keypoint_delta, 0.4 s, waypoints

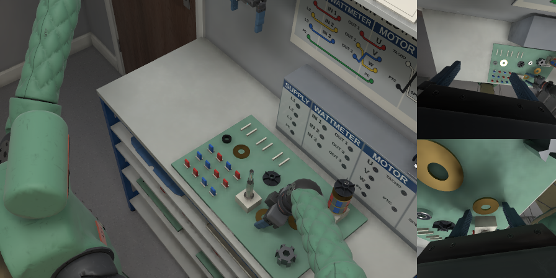R 160 1218 687, -38 89 24, -53 0 -85, 68. L 104 847 1122, 0 100 0, 53 0 -85, 110. Camera 1246, 0 78 62, 100 0 0

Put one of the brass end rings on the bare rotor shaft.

R500500500487500479513500521 L499500500501499500501500500
